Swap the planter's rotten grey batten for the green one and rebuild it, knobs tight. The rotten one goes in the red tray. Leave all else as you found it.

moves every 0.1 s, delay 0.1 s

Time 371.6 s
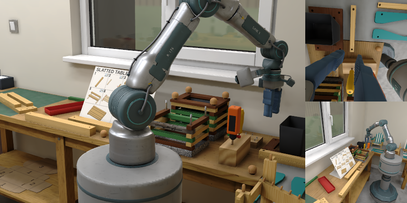C515 R604608617500600500423500436033e530503578

R463459517500512500500
R460464519500513500500
R456473521500515501500
R452483522500517501500
R449493523501518501500
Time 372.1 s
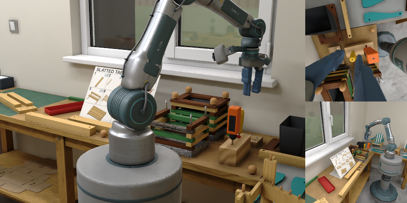C515 R586595627500600499411500455033e513495576

R448500524501518500500
R448504524501517500500
R448507524500517501500
R449509524500517501500
R449510524500518501500
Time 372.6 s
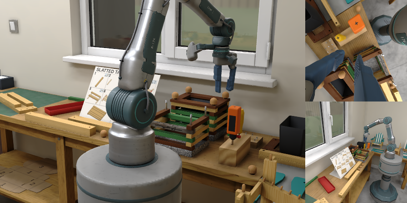C515 R557598641500600499401500488033e502492577

R449510524501518500500
R449510524501517500500
R449511524501517501500
R449511524501517501500
R450511524501517501500
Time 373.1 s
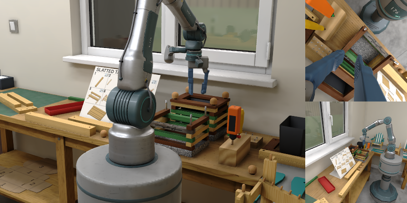C515 R532604654501600500402501519033e495491581

R449510524501517500500
R450512524501518500500
R450513524501518501500
R453519523501516501500
R457527521501514501500
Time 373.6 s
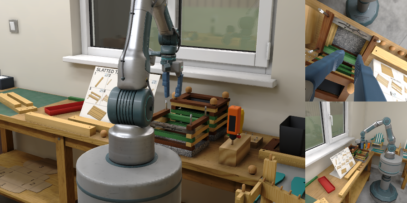C515 R510610665501600500411501545033e489493589

R468532515501511501500
R482532508500507501500
R493524503
R499512500
R500502499501500500500
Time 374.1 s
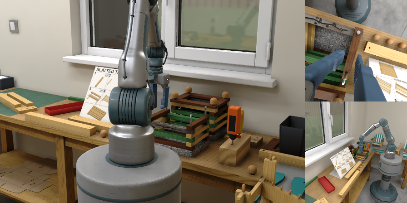C515 R501624670500600499416500555033e488498599

hold
hold
R500510500
R501519499
R502522498
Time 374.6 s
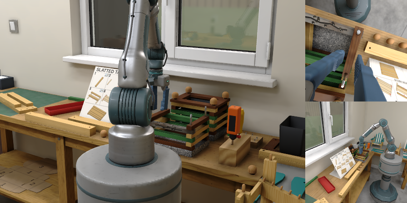C515 R501628670500600500416500555033e488499602

R502515498
R501508497
hold
hold
hold
hold
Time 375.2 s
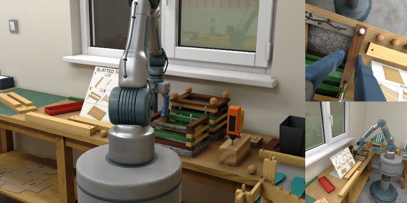C515 R501632670500600500416500555033e489500604

R500499499501500500479
hold
R500498499500500500500
hold
R500497500
R500487499
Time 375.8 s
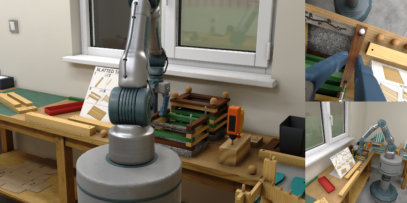C515 R501632670500600500416500555023e489500604

R500474499
R500466499
R500464499
R500464499
R502465498500499500500
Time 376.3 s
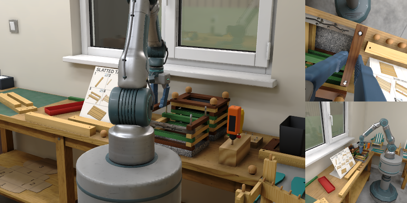C515 R501618670500600500416500555023e487495595

R514471490500494500500
R528476482500489500500
R540481474500485500500
R545484470500483500500
R547486468499482500500
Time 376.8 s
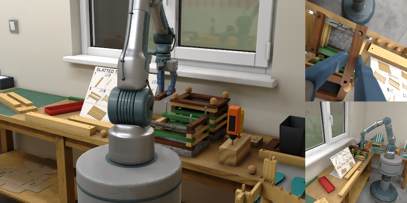C515 R513606662500600501408499540023e490491583

R547486469499482500500
R547486469499482499500
R547486469499482499500
R547486469499482499500
R548487469499481499500
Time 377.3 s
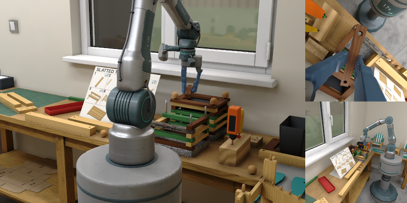C515 R539598645499600501400499506023e494489574

R548487469500481499500
R548488469500482499500
R548492468499482499500
R548496468499481499500
R548499468499481499500
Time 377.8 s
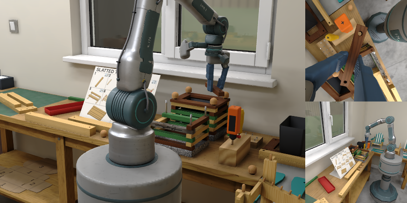C515 R561594630499600501403499476023e500490571

R549500468499481499500
R549500469499481499500
R548500469500481499500
R548499468500481499500
R548501468500481499500
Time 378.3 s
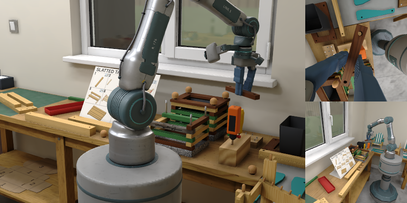C515 R588594613499600501418499443023e512493570

R546509470499482499500
R541521473499484499500
R531536479499488499500
R521547485500492498500
R513554490500494498500
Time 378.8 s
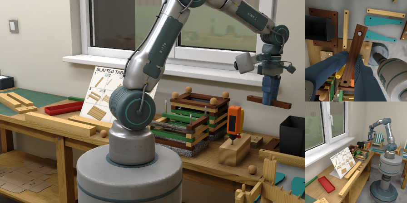C515 R606605601498600500434499425023e528500570

R510556492500495499500
R510556493500496500500
R510556493500496500500
R510555492500496499500
R509555492500496499500
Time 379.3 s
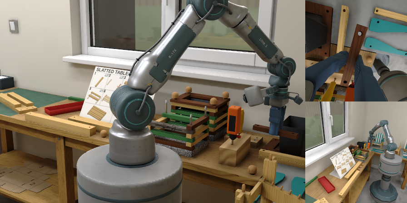C515 R612633597499600500440499420023e543511573

R509553492500496499500
R509549493500496499500
R506538495
R502526497500499499500
R500516499
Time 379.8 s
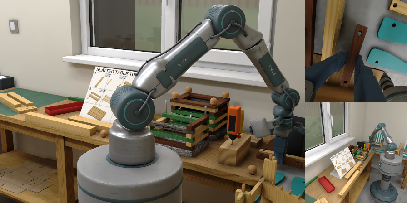C515 R617659594499600500445500416023e555524575

R499512500
R499507500
hold
hold
R499501499500500500510
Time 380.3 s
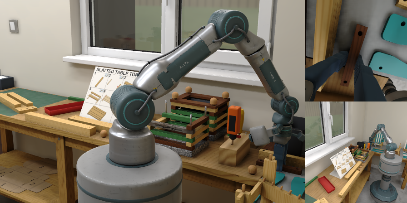C515 R617662594500600500445500416023e557526576

hold
hold
hold
R499498499
R498494498
R498484497
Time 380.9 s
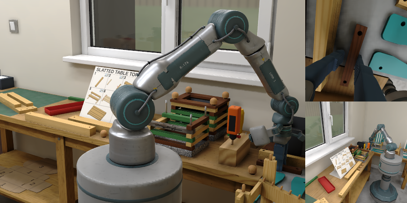C515 R617662594500600500445500416033e557525575

R498471498
R497459500500501500500
R494453503500503500500
R489449507500506500500
R482447511500510500500
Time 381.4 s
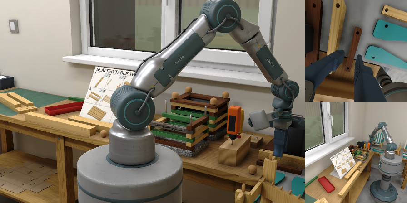C515 R614642595500600500442500419033e547514573

R478446513500512501500
R476446514500514501500
R476446514500514501500
R475446515500514500500
R475447516500514500500
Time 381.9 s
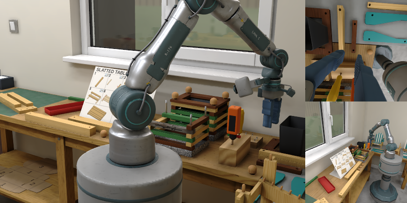C515 R603615602500600500424500435033e528500572

R474448516500515501500
R470454519500518501500
R462463523500522500500
R455476528500526500500
R451488530501528501500
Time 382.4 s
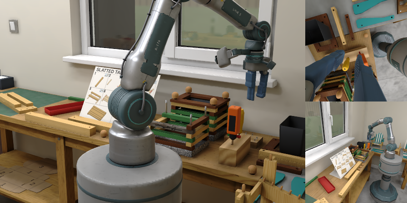C515 R586595614501600499406500465033e510492570

R450497531501530501500
R449500532501530500500
R450505532500529500500
R451513531501528501500
R455524528501527501500
